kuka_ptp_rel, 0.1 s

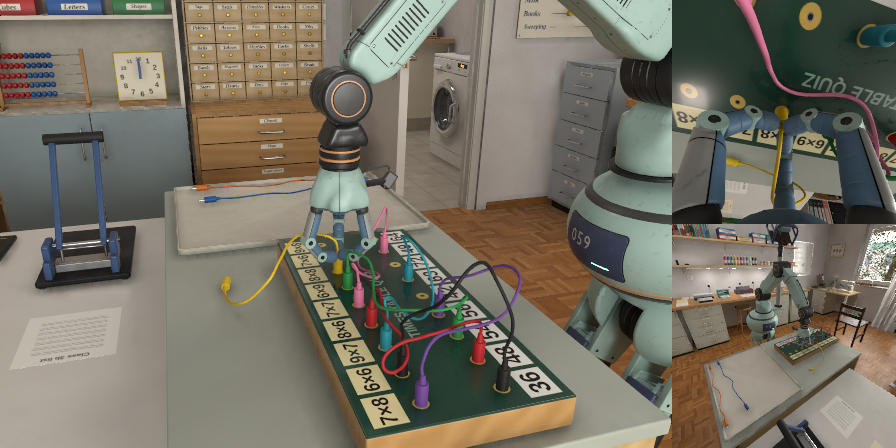R joints -1 43 88 -1 42 -73, 555 9 63, 1 -1 -100, 26 97 0, 6, tips 0 -14 133, 6 5 130, -10 7 133. Torso joints 302. Base. Camera 768 777 436, -24 -90 -37, -96 26 0

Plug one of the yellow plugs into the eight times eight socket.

GRIP(0.0)
SET_thumb({thumb_x 0.0, thumb_y -11.8, thumb_z 7.7})
SET_index({index_x 12.5, index_y 7.1, index_z 10.7})
SET_middle({middle_x -13.0, middle_y 7.6, middle_z 11.2})
